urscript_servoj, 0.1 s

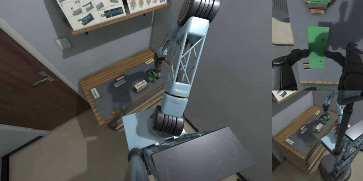R joints 32 44 12 115 -21 23 -22, 607 -218 891, 1 0 -100, 95 32 1, 46, tips 0 -37 159, 30 104 173, 0 32 160, -30 108 170. Torso joints 602. Base. Camera 4 183 1736, 48 -14 -87, -28 -96 0
servoj([0.5507, 0.7608, 0.2106, 2.0025, -0.3721, 0.4060, -0.3815])
rq_move(178)
set_thumb([0.000, -0.037, 0.159])
set_index([0.030, 0.104, 0.173])
set_middle([0.000, 0.032, 0.160])
set_ring([-0.030, 0.108, 0.170])
set_torso([0.602])
set_base([0.000, 0.000, 0.0000])

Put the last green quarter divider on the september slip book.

servoj([0.5062, 0.6359, 0.2382, 2.0972, -0.3345, 0.4419, -0.3363])
rq_move(202)
set_thumb([0.000, -0.033, 0.158])
set_index([0.030, 0.108, 0.170])
set_middle([0.000, 0.027, 0.158])
set_ring([-0.030, 0.106, 0.171])
set_base([0.000, 0.000, 0.0002])
